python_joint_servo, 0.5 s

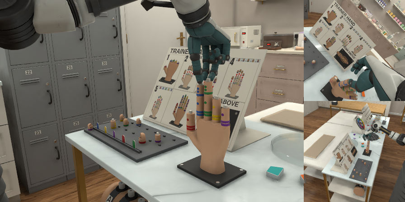R joints 31 43 71 54 -73 -28, 535 -514 223, 0 -1 -100, 97 25 0, 22, tips 15 29 124, 24 67 125, 6 66 126, -10 40 66, -21 39 60. Torso joints 453. Base. Camera 44 -962 331, 58 78 -24, 79 -61 -5
arm.servo_j([0.546, 0.742, 1.235, 0.934, -1.279, -0.486])
arm.gripper.move(0.022)
arm.move_thumb(0.015, 0.029, 0.124)
arm.move_index(0.024, 0.067, 0.125)
arm.move_middle(0.006, 0.066, 0.126)
arm.move_ring(-0.010, 0.040, 0.066)
arm.move_little(-0.021, 0.039, 0.060)
torso.move(0.453)
base.move(0.000, 0.000, 0.000)

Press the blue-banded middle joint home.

arm.servo_j([0.540, 0.755, 1.266, 0.947, -1.298, -0.467])
arm.gripper.move(0.023)
arm.move_thumb(0.015, 0.027, 0.125)
arm.move_middle(0.006, 0.065, 0.126)
arm.move_little(-0.021, 0.039, 0.059)
